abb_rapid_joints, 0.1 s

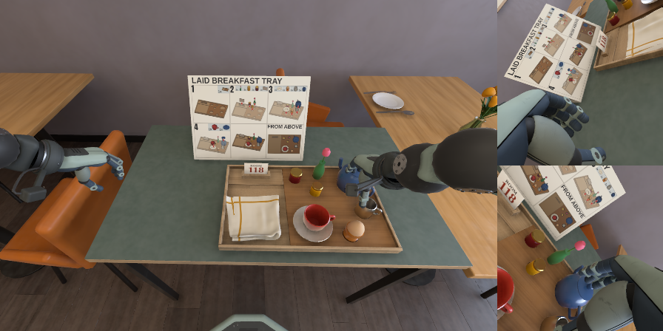R joints 160 48 40 138 63 3 -12, 420 -250 206, 0 -9 -100, 100 -3 0, 81, tips 13 -8 104, 18 87 105, 3 88 106, -11 88 102. L joints 147 80 55 112 68 -20 -90, 435 332 204, 0 -1 -100, -77 64 -1, 33, tips 13 -16 104, 18 -62 105, 3 -63 105, -10 -63 102. Torso joints 678. Base. Head 0 49. Camera 131 0 608, 66 0 -75, 0 -100 0
T_ROB_R: MoveAbsJ [160.3,48.3,40.1,137.7,63.3,2.9,-12.1], vmax, fine, tool0;
T_ROB_R: g_MoveTo 80.6;
T_ROB_R: Set_thumb [13.0,-8.4,103.9];
T_ROB_R: Set_index [18.1,87.0,105.0];
T_ROB_R: Set_middle [3.3,87.8,105.7];
T_ROB_R: Set_ring [-10.7,88.2,102.2];
T_ROB_L: MoveAbsJ [147.5,80.0,54.7,112.5,67.8,-20.5,-89.7], vmax, fine, tool0;
T_ROB_L: g_MoveTo 33.4;
T_ROB_L: Set_thumb [12.8,-16.3,104.1];
T_ROB_L: Set_index [18.2,-62.1,105.1];
T_ROB_L: Set_middle [3.0,-62.5,105.0];
T_ROB_L: Set_ring [-10.4,-62.7,102.4];
Set_torso [677.6];
Set_base [0.0,0.0,0.0];
Set_head [-0.1,48.8];

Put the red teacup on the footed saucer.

T_ROB_R: MoveAbsJ [160.1,60.7,42.2,135.1,64.7,1.1,-31.1], vmax, fine, tool0;
T_ROB_R: g_MoveTo 80.1;
T_ROB_R: Set_index [18.0,87.1,105.0];
T_ROB_R: Set_middle [3.4,88.1,105.7];
T_ROB_R: Set_ring [-10.7,87.8,102.1];
T_ROB_L: MoveAbsJ [147.5,80.0,54.7,112.5,67.8,-20.5,-89.6], vmax, fine, tool0;
T_ROB_L: g_MoveTo 34.0;
T_ROB_L: Set_thumb [12.9,-16.1,104.1];
T_ROB_L: Set_index [18.1,-62.0,105.1];
T_ROB_L: Set_middle [3.5,-63.3,105.3];
T_ROB_L: Set_ring [-10.4,-63.0,102.3];
Set_base [0.2,-0.2,0.0];
